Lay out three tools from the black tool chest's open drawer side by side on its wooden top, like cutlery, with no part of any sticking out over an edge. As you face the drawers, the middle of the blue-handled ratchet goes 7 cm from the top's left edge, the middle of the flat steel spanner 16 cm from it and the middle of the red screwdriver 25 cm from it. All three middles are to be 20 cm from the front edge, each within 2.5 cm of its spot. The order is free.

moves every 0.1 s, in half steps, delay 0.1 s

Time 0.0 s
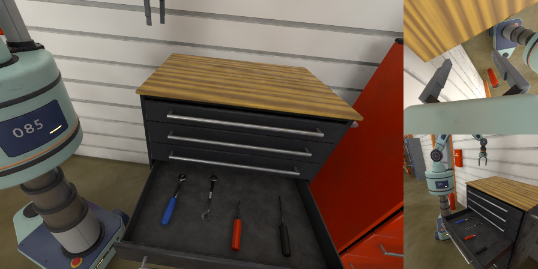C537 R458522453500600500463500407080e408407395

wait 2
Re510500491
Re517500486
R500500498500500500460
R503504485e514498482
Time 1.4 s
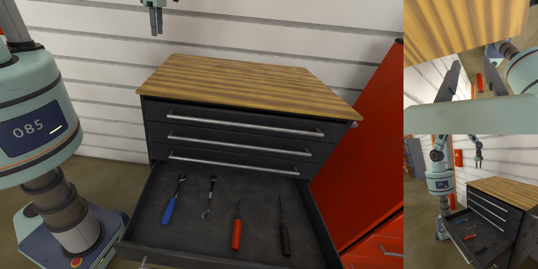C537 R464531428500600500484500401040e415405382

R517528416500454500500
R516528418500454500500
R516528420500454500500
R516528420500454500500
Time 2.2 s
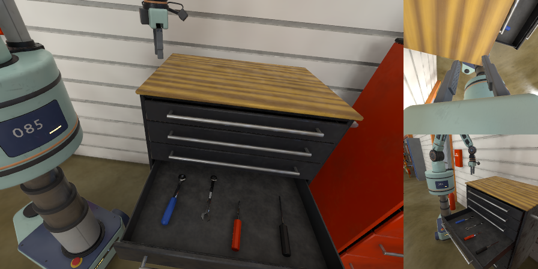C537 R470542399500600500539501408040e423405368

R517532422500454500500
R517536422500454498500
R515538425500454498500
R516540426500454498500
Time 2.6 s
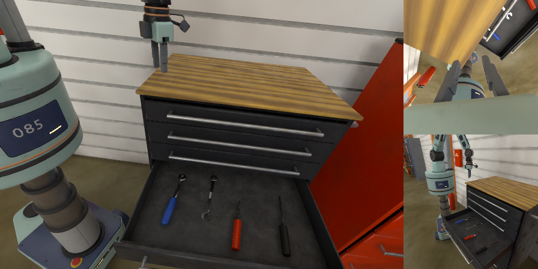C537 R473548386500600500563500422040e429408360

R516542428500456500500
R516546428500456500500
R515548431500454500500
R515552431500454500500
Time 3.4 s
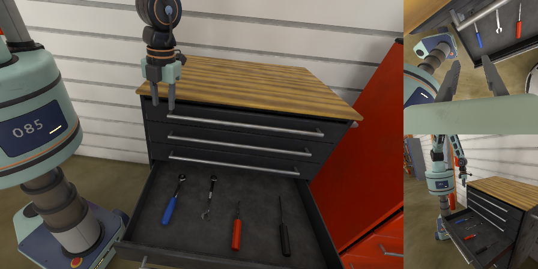C537 R479566360500600501594501467040e444419343

R518592420500476498500
R515584433500486500500
R510570448
R508544471
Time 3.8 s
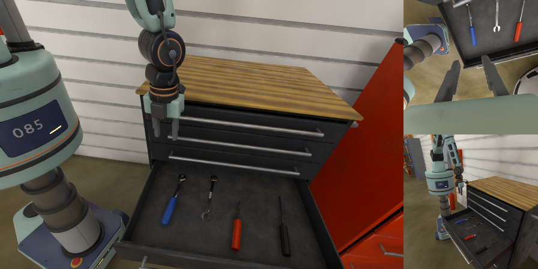C537 R483582347500600500598500480040e454431335

R505522485
hold
R500502498
hold
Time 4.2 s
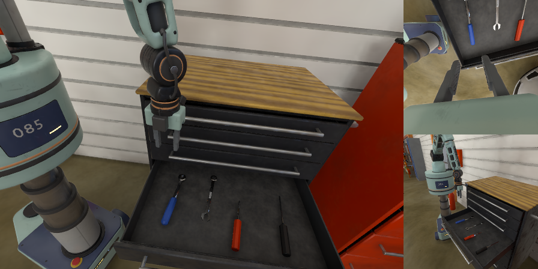C537 R483587344500600500598500480040e457436333

hold
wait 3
R500502500
R500510500e500510500
R500524500e500526500
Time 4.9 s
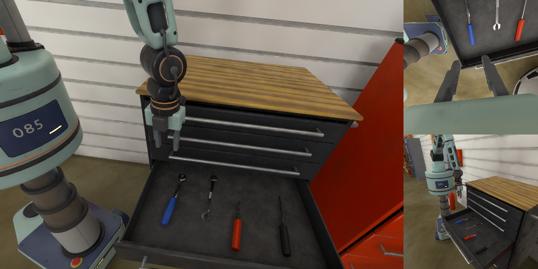C537 R483587344500600500598500480040e457436334

R500540500e500542500
R498554500e503554503
R498564500e507562504
R498560500e505560503
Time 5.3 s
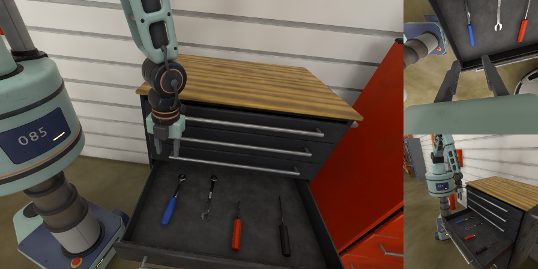C537 R483594344500600500598500480040e457442334

R500554500e502554501
R500548500e500550500
R500550500e500550500
R500550500e500550500
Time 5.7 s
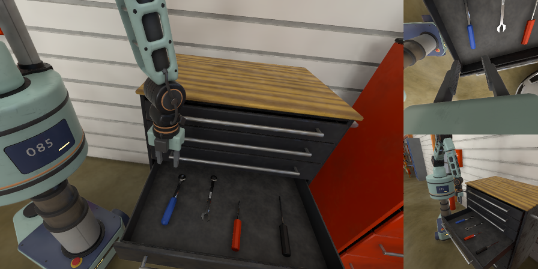C537 R483604344500600500598500480040e458452334

R500548500e500550500
R500546500e498546499
R500548500e498548499
R500552500e500552500
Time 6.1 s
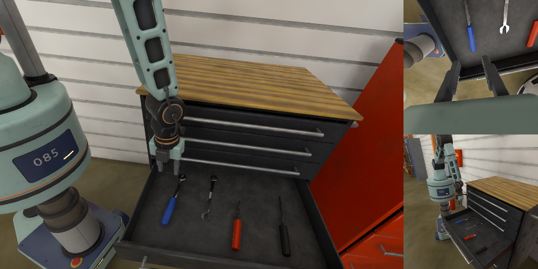C537 R483613344500600500598500480040e458461334

R500548500e498550500
R500538500e493542496
R500522500e491526496
Re495512497
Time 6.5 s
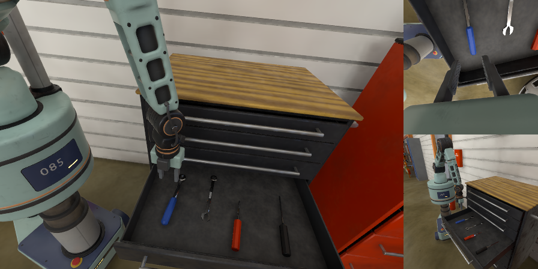C537 R484621344500600500598500480040e458470334

hold
R498500500
hold
hold
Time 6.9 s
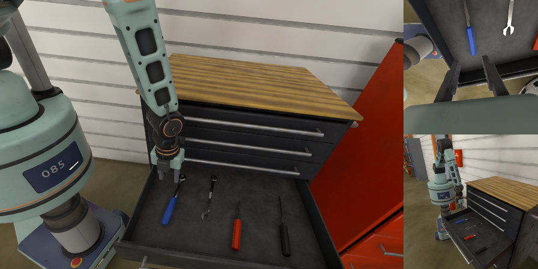C537 R483621344500600500598500480040e457471334

R500502500
R500514500
R500530500
R500556498
R501578498
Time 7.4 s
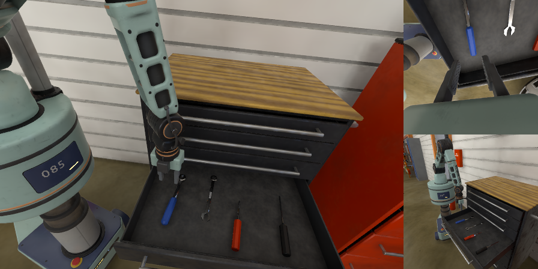C537 R483624344500600500598500480040e458473335

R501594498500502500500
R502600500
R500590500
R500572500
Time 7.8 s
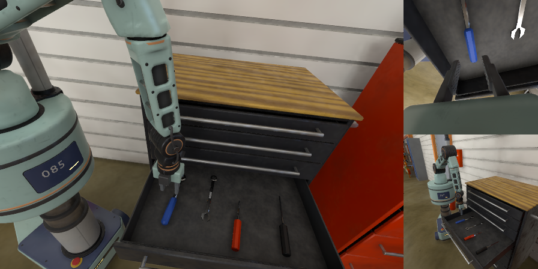C537 R484639344499600500598501479040e466485338

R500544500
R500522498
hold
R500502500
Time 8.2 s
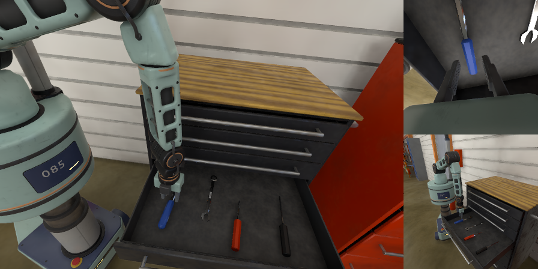C537 R484648344500600500598500479040e470495341

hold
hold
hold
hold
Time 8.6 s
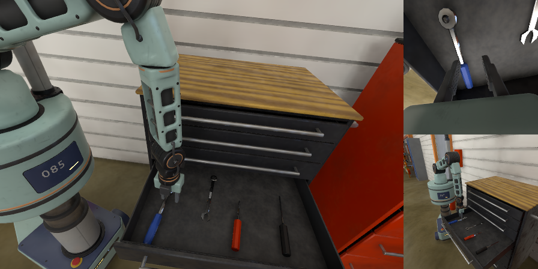C537 R484649344500600500598500479040e470495341

R490504492
R479508482
R463518466
R455528457500498500500
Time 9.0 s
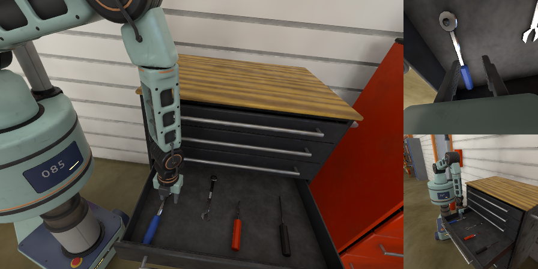C537 R482649343500600500598500479040e470495341

R458548463
R473562473
R487562489
R495550495
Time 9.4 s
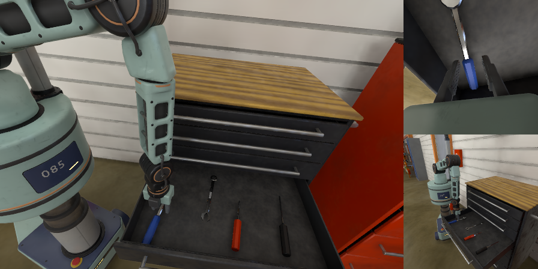C537 R476657336500600500598500480040e472502341

R500536498
R500536500500500498461
R502538500
hold
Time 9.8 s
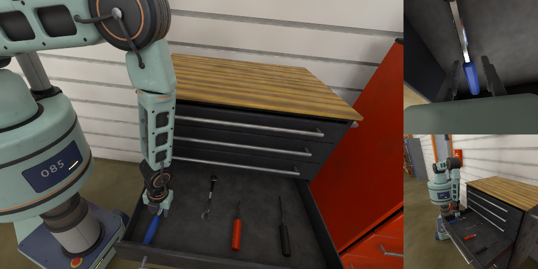C537 R475660336498600500598501480037e473506341

R502536500
hold
hold
R502536500
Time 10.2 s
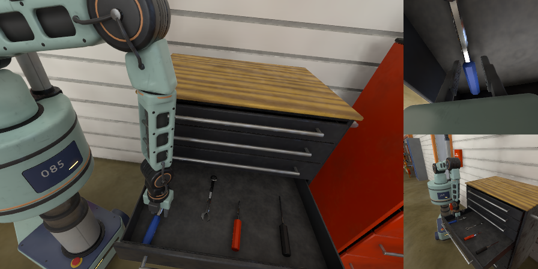C537 R475660336497600500598502480036e473506340

R502500500500500500500
hold
hold
hold
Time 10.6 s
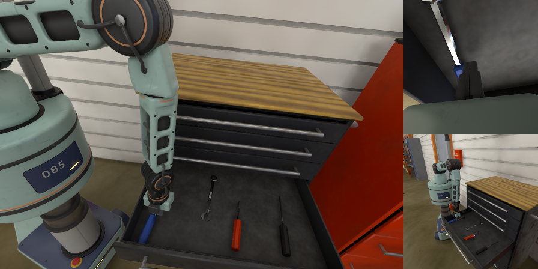C537 R475662335497600500598502480000e474507340

hold
R500488500
R498472500500500500536
R498448499500500502500
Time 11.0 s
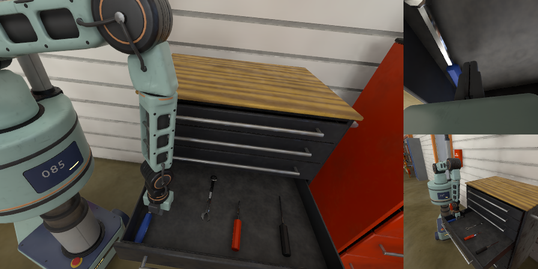C537 R475661335498600500598502480000e473507341

R492432494500498502500
R473426480503498503500
R451432464503496505500
R443448460
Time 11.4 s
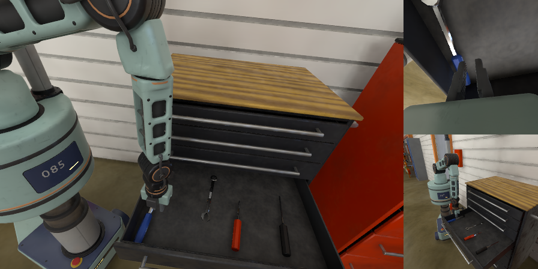C537 R474651334497600500598503481028e470496337

R448464463
R465482475
R480490486
hold
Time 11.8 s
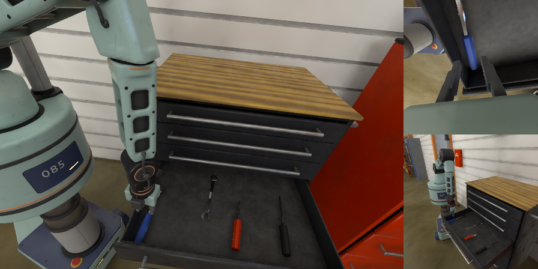C537 R465644328495600501598505482036e466489331

R498498499
hold
R500500498
hold
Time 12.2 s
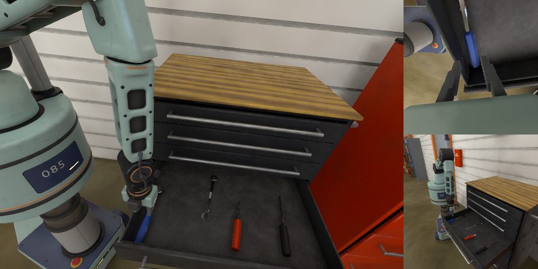C537 R464643327495600501598505482036e466488330

hold
R503504512500498502497
R507514523501496506500
R509536531502496508500
R505560530500496508500
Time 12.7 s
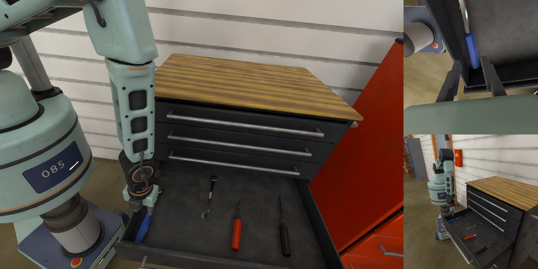C537 R465644329494600501598506483036e466489330

R499578521499496506500
R495584514
R493574504
R494556499
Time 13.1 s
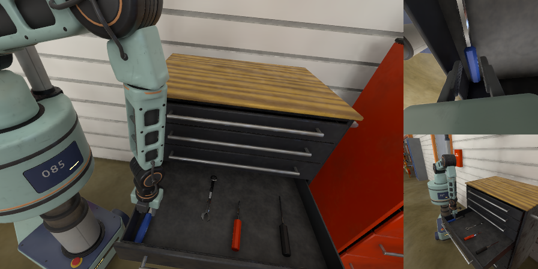C537 R465656333490599501598510485033e471501332

R496538501
R498526500
hold
R498506500
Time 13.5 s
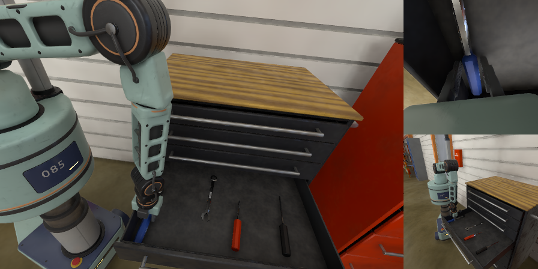C537 R464664333490599501598510485033e473510335

hold
R500500500500500500467
hold
hold
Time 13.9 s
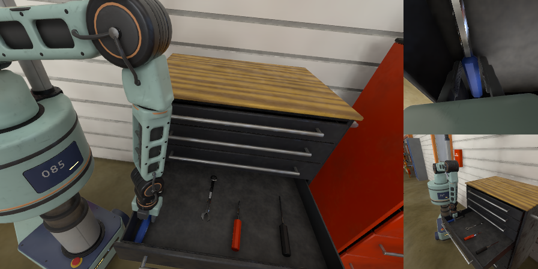C537 R464665333490599501598510485033e474511335

hold
hold
hold
R498498500
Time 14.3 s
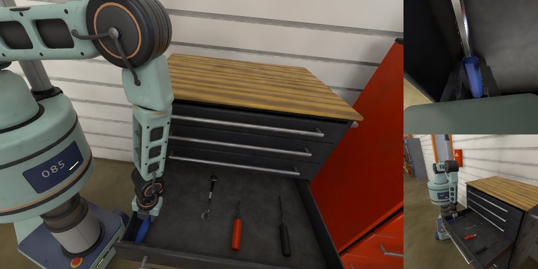C537 R464665333490599501598510485027e474511335

R500488500
R500476500
R504466499
R502462500
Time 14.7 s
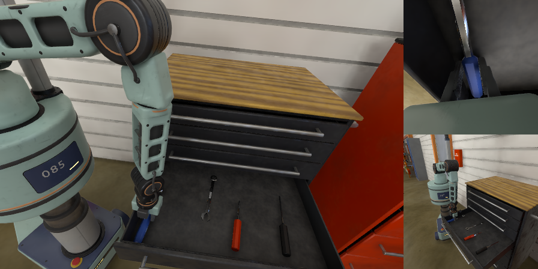C537 R464663333490599501598510485027e473510335

R502470500
R500480500
hold
hold
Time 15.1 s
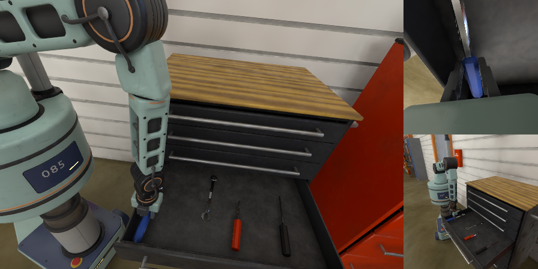C537 R465659333490599501598510485027e472505334

hold
R500480500
R500462500502500500500
R500430500
R498406500
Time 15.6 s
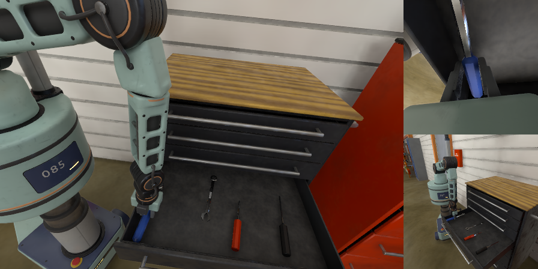C537 R465657333490599501598510485027e471502333

R498384500
R498372500
R500366498
R498364499
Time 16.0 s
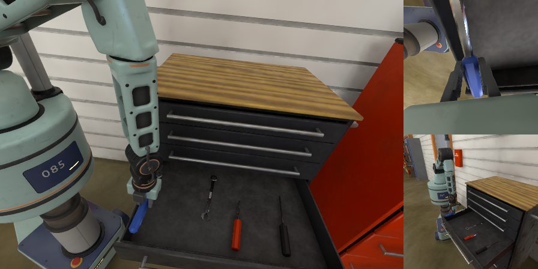C537 R464639333490599502598510486027e464485328

R498364500
R498366500
R500366500
R500366500500498500500
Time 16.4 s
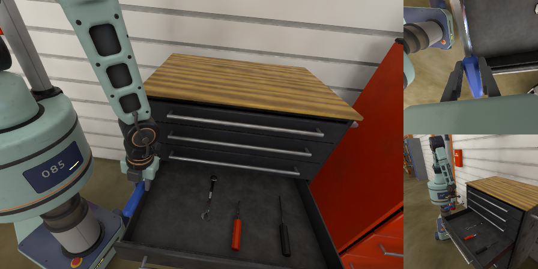C537 R464616333490599502598510485027e448465320

R500366500
R500366500
R500366500
R499366502
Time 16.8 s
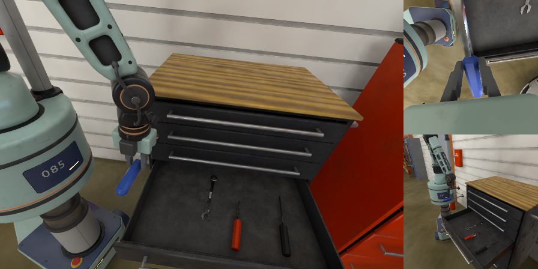C537 R464593332490600501599510486027e429449317

R501366512
R502370526502498500500
R506380550
R509392572
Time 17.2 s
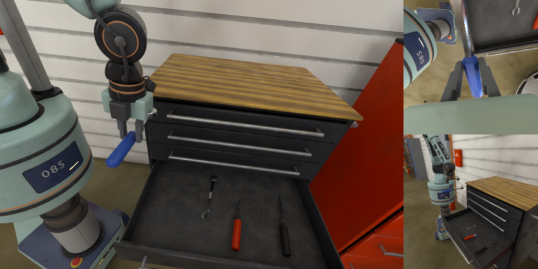C537 R464570334490600501599510487027e411437322

R512414596500498502500
R514432612
R512456622
R514470628502498500500
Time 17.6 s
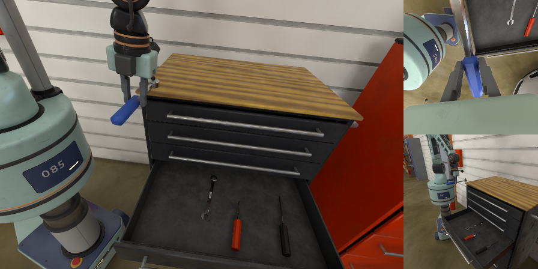C537 R465554348490599501599511488027e403432333

R512484631
R515490632
R513496633
R513496633500498500500
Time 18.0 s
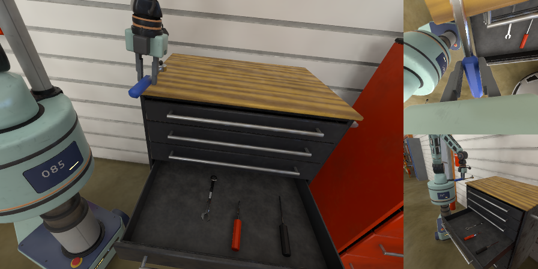C537 R467551371489599501599511489027e407432338

R511496633
R513496633
R513496633
R512498631
